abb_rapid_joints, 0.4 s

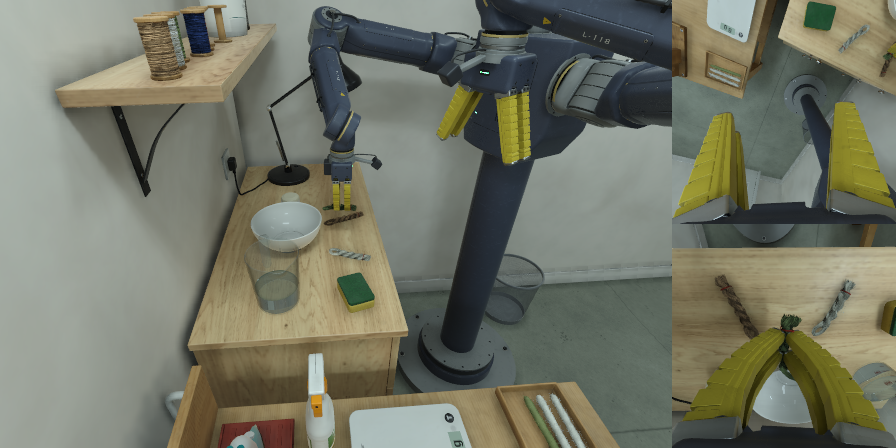R joints 106 16 -125 104 -100 67 -92, 543 -54 103, 1 1 -100, 43 90 1, 0. L joints 114 57 -86 122 -112 129 -149, 436 297 389, 0 0 -100, 17 -99 0, 110. Camera 884 729 625, -31 -77 -56, -92 39 -2
T_ROB_R: MoveAbsJ [105.7,16.4,-125.3,104.2,-99.6,66.7,-91.9], vmax, fine, tool0;
T_ROB_R: g_MoveTo 0.0;
T_ROB_L: MoveAbsJ [114.2,57.3,-86.3,121.7,-112.2,129.3,-149.2], vmax, fine, tool0;
T_ROB_L: g_MoveTo 110.1;

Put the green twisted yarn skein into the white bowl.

T_ROB_R: MoveAbsJ [105.7,15.8,-124.4,89.7,-92.5,71.7,-109.4], vmax, fine, tool0;
